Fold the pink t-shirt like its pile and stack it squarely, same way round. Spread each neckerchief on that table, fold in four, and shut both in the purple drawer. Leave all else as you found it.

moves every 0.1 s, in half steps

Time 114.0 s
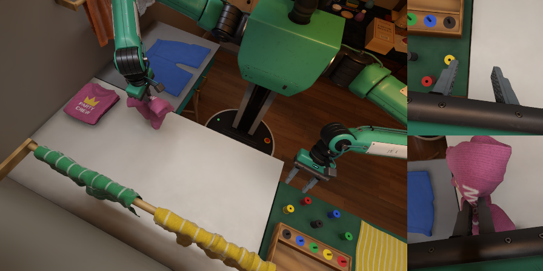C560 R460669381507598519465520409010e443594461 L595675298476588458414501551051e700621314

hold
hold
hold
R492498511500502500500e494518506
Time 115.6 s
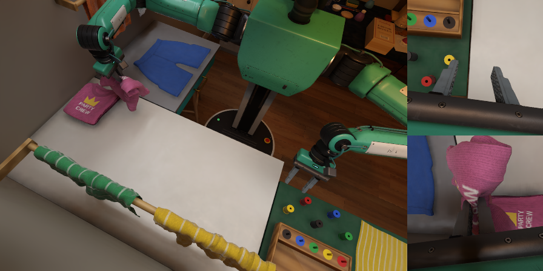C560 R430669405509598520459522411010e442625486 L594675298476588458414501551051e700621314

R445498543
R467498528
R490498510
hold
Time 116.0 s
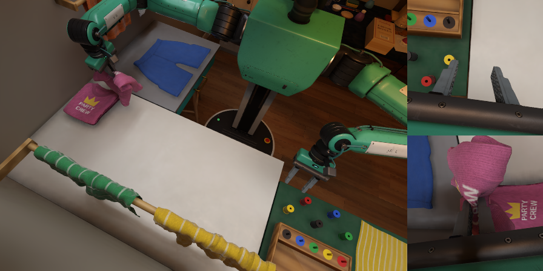C560 R422669411510597520459522412010e443628489 L594674298476588458414501551051e700621314

hold
hold
hold
hold
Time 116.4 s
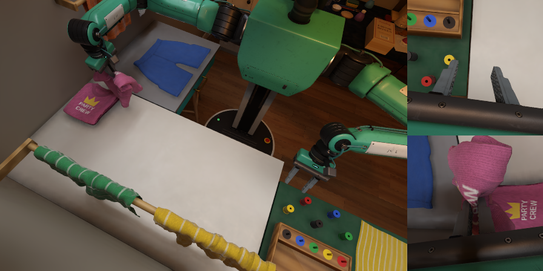C560 R422669411510597520459522412010e443628489 L594675298476588458414501551051e700621314

hold
hold
hold
hold
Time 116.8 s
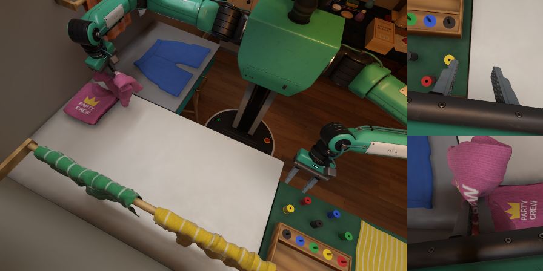C560 R422669411510597520459522412010e443628489 L594675298476588458414501551051e700621314

hold
hold
hold
hold
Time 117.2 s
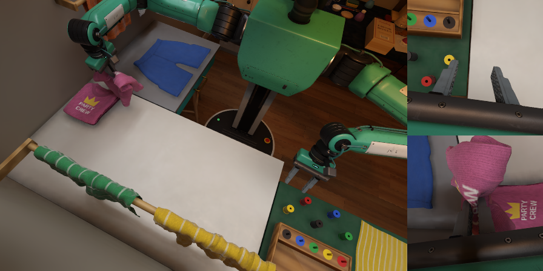C560 R422669411510597520459522412010e443628489 L594674298476588458414501551051e700621314

hold
hold
hold
hold
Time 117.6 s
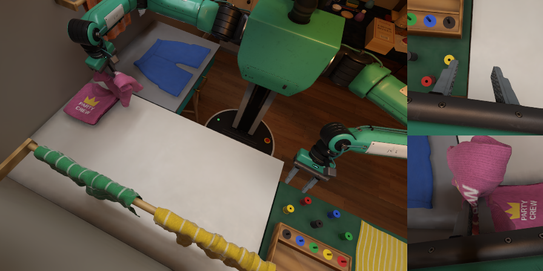C560 R422669411510597520459522412010e443628489 L594674298476588458414501551051e700621314

hold
hold
R490498515502500501500
R478498529504500502500
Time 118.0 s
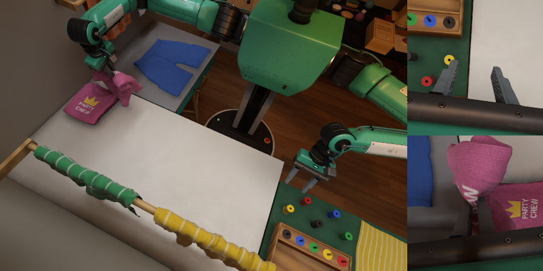C560 R420669413509597521459523412010e443628489 L594675298476588458414501551051e700621314

R467500541504498502500
R461500547505498503500
R457502552505500503500
R457502552506500501500
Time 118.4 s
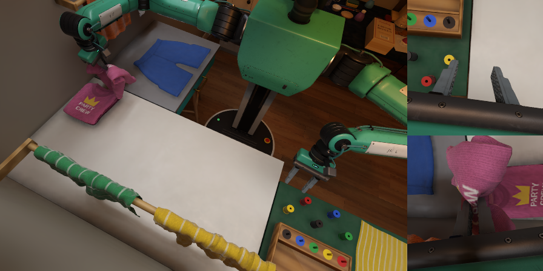C560 R411670423508597524459525412010e444631493 L594674298476588458414501551051e700621314

R459504551506498501500
R462502546505498503500
R466502543504498505500
R470504539e506498510 Le497500501
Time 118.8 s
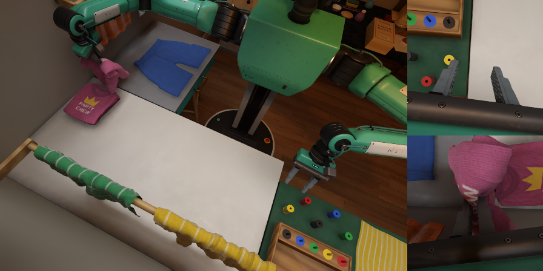C560 R402671433506596528460528413010e446634496 L594674298476588458414501551051e700621314

R475506534504500502500
R480506530504500502500
R482504525504500502500
R487504520
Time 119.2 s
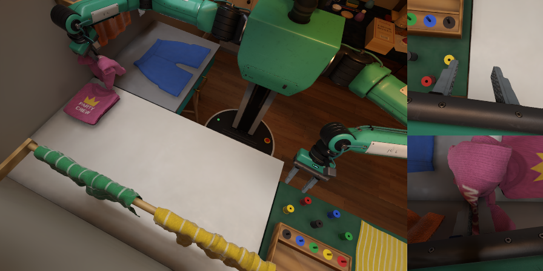C560 R397673439506595530460529413010e447634498 L594674298476588458414501551051e700621314

R490502515501500503500
R494500511
hold
R502498501
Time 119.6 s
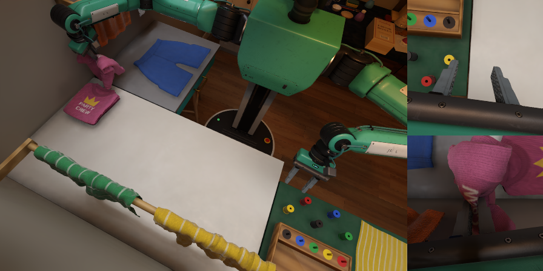C560 R396674441505595530460529413010e447634499 L594674298476588458414501551051e700621314

hold
hold
hold
hold
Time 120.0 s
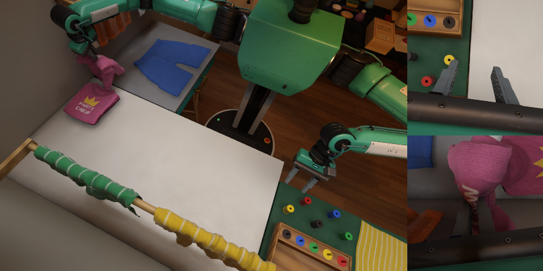C560 R396674441505595530460529413010e447634499 L594674298476588458414501551051e700621314

R504496500
hold
hold
hold
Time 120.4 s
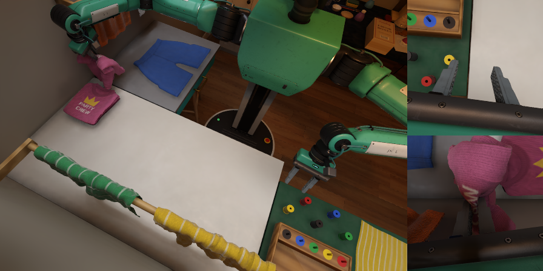C560 R396674441505595530460529413010e447634499 L594674298476588458414501551051e700621314

R502506501
R502518501
R501522498501500498500
R500520496
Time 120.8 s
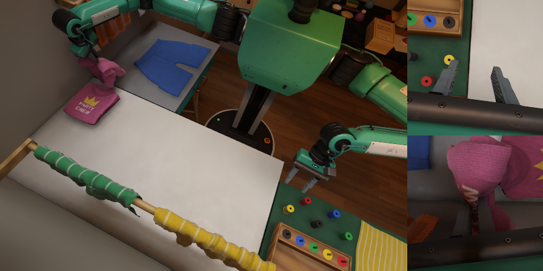C560 R396678440505595530460530413010e447634499 L594674298476588458414501551051e700621314

R498518495
R498516495
R498512492498500499500
R496508486499500497500
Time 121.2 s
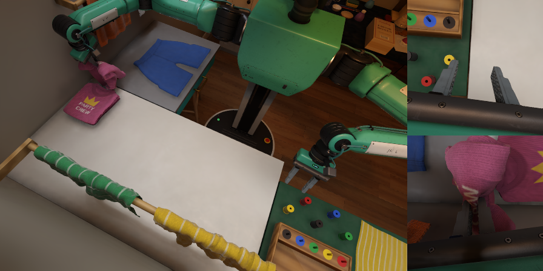C560 R394682439506595530460530413010e446633498 L594674298476588458414501551051e700621314

R494506481
R490504472501502498500
R489504469500502496500
R487504468
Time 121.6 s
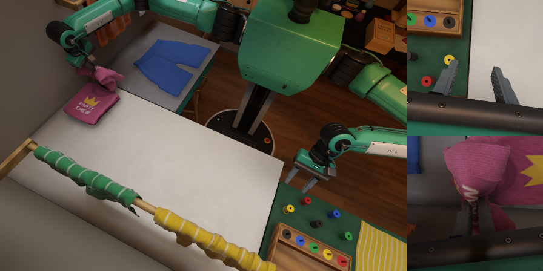C560 R392684432509595530461531414010e443630491 L594675298476588458414501551051e700621314

R487506468502500496500
R487506468500502496500
R487508468500502496500
R487508468499502497500
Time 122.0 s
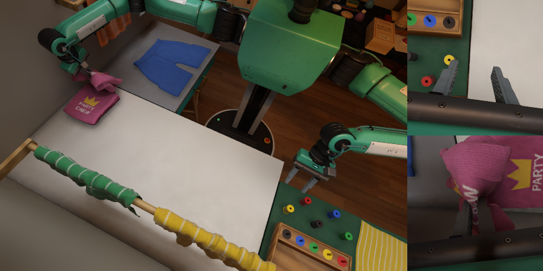C560 R389686426512594531461533414010e440627482 L594675298476588458414501551051e700621314

R487508468
R486510470501500498500
R488512471
R490514472
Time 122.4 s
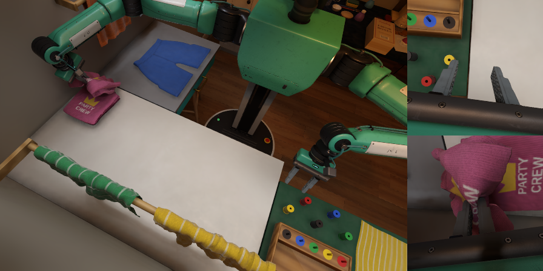C560 R385689419514594531461534414010e438626473 L594674298476588458414501551051e700621314

R492516473497500501500
R491516475496500503500
R490518476496500503500
R490520476496500503500
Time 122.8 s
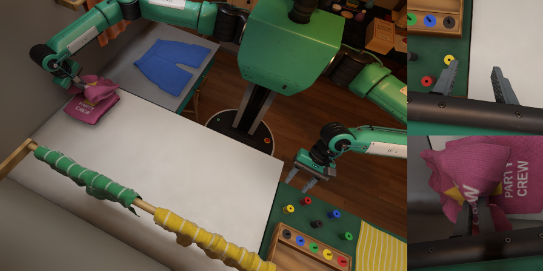C560 R383693413513595529461532414010e437626466 L594674298476588458414501551051e700621314

R493522478496500503500
R492520480495500502500
R493520483495500502500
R495522484494502503500
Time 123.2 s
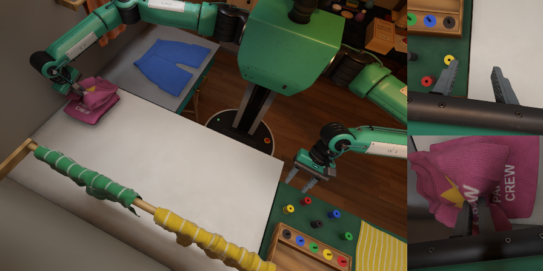C560 R380699408512596526460528413010e436627462 L594674298476588458414501551051e700621314

R497522485493500505500
R496522486493500505500e499502488
R498522487491500504500e498500490
R497518489491500504500
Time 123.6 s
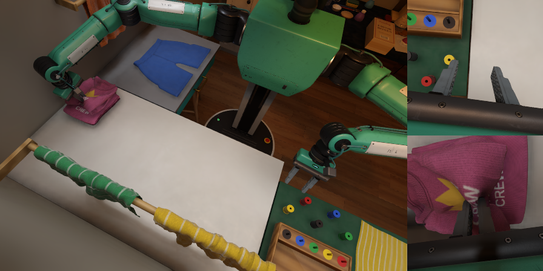C560 R379705405509598520460522411010e436627460 L594675298476588458414501551051e700621314

R498510495
hold
hold
hold
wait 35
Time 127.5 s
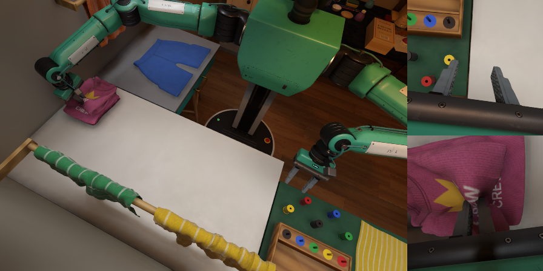C560 R379706405508598519460520411010e436628460 L594674298476588458414501551051e700621314

R500502496496502503500
R498508492492502502500
R498512492491500504500
R498514492491500504500
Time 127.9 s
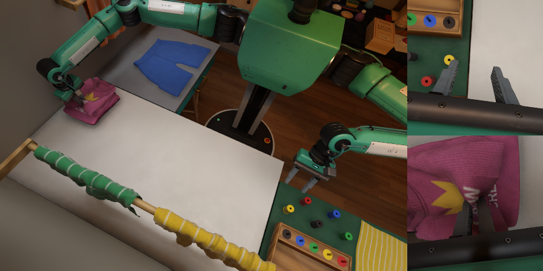C560 R378709403506599514459515410010e436629461 L594674298476588458414501551051e700621314

R499514493491500504500
R499514493491500504500
R502512496491500504500
R503512499494500503500
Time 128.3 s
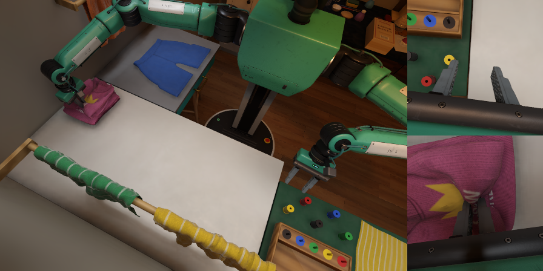C560 R377712402504600507458508409010e436630463 L594674298476588458414501551051e700621314

R500510500495502502500
R501508498495500502500
R503502499496500503500
hold
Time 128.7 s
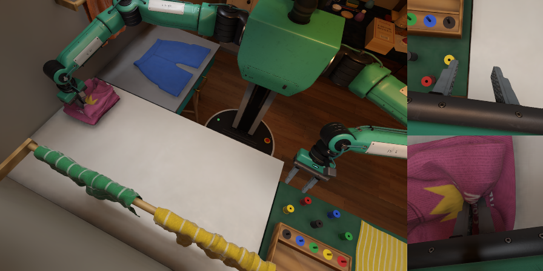C560 R377714402503600505458506409010e437630464 L594674298476588458414501551051e700621314

R502498501
hold
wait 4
R503500499
hold
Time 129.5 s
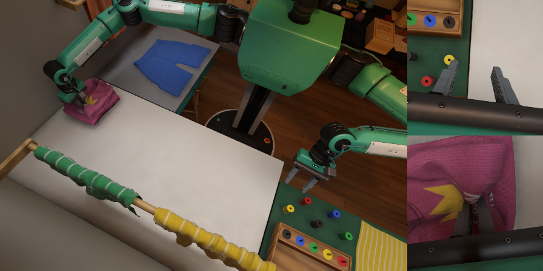C560 R377714402502600505458506409010e437630464 L594674298476588458414501551051e700621314

R502498501
hold
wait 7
R503500499500500500512
R502500496
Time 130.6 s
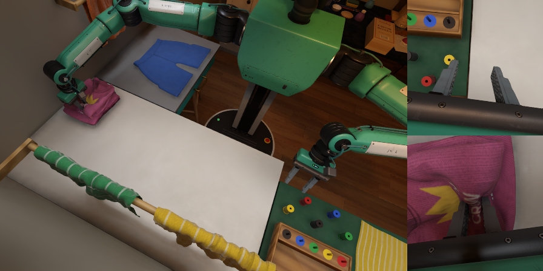C560 R377714401503600505458506409022e437630464 L594674298476588458414501551051e700621314

R498498495
R499496497
hold
hold
R502496501500500500511
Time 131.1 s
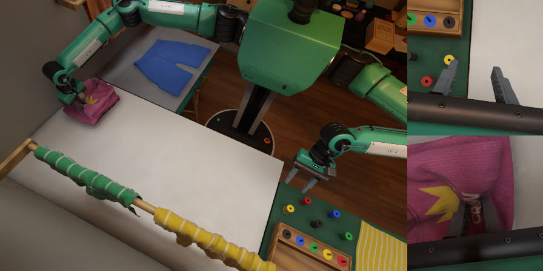C560 R377714401503600505458506409022e436631463 L594674298476588458414501551051e700621314

R500498496
R499498493
hold
R503496499500500500497
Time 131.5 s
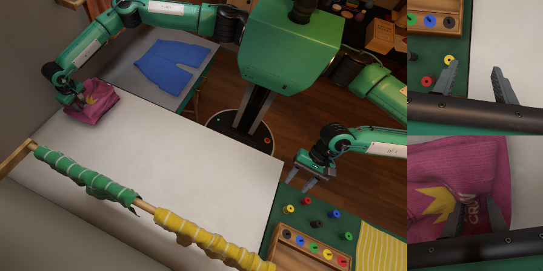C560 R376714400503600505458506409033e436631461 L594675298476588458414501551051e700621314

hold
hold
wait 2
R501498498499500502514
R500498496
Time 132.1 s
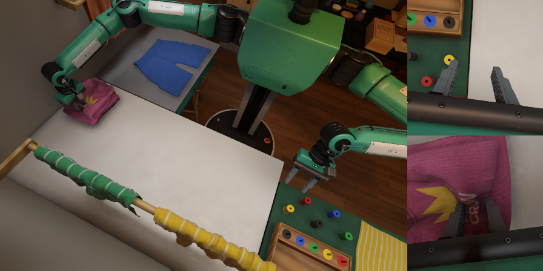C560 R376714400503600505458506410030e436631461 L594674298476588458414501551051e700621314

R499498493
hold
hold
hold
hold
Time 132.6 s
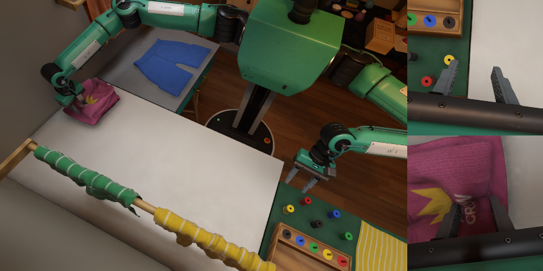C560 R376714398502600505458506409044e436631460 L594675298476588458414501551051e700621314

hold
R502498501500500500511
R499498497
R498498495
R502498496
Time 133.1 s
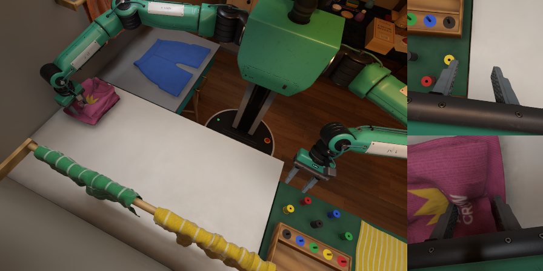C560 R375714398503600505458506409055e436631459 L594674298476588458414501551051e700621314

R503498499
hold
hold
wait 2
R504482502
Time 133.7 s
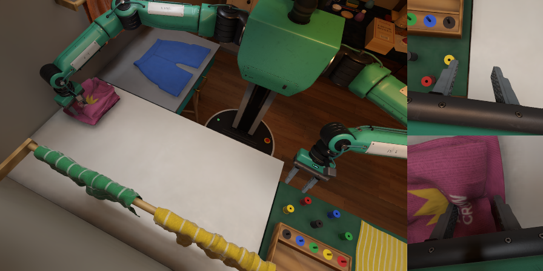C560 R375715398503600505458506409055e436631459 L594674298476588458414501551051e700621314

R504466502
R504458502
R504460502499500502500
R504474502
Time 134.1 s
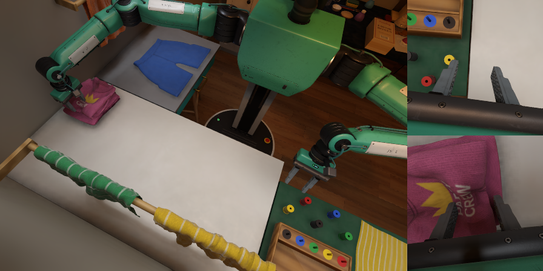C560 R376707398502600505458505409055e436629461 L594674298476588458414501551051e700621314

R502490501
hold
hold
R504480502498498499540
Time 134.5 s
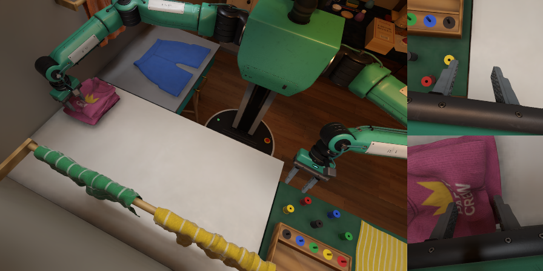C560 R375706398502600505458505409055e436629462 L594675298476588458414501551051e700621314

R504462505497498501540
R509454505499500502539
R516458504500500504500
R529458504501500507500
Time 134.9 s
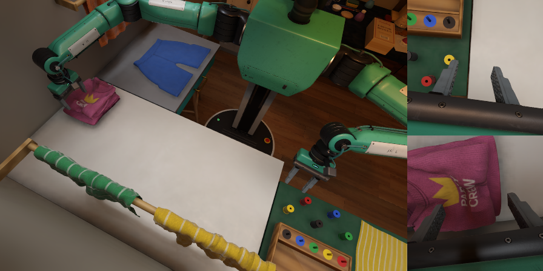C560 R378697398500600504459503409095e437627466 L594674298476588458414501551051e700621314

R545460506501500507500
R558462506502500510500
R565464505502500513500
R571466506504500514500
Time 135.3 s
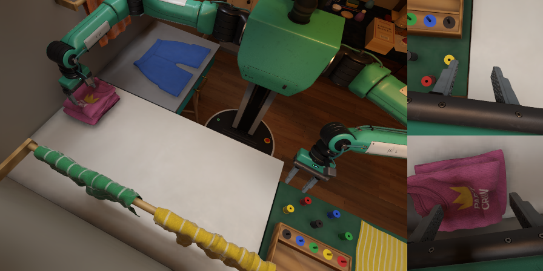C560 R390690399491599505458501409100e439627477 L594674298476588458414501551051e700621314

R574470506505500512500
R572474505505500512500
R568480504503500511500
R544488503501500507500
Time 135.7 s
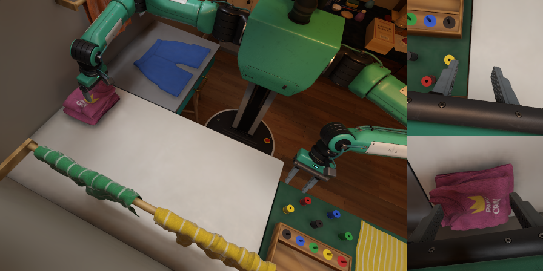C560 R405685400482598508459500409100e441629485 L594674298476588458414501551051e700621314

R515494501501500503500
hold
hold
hold
hold
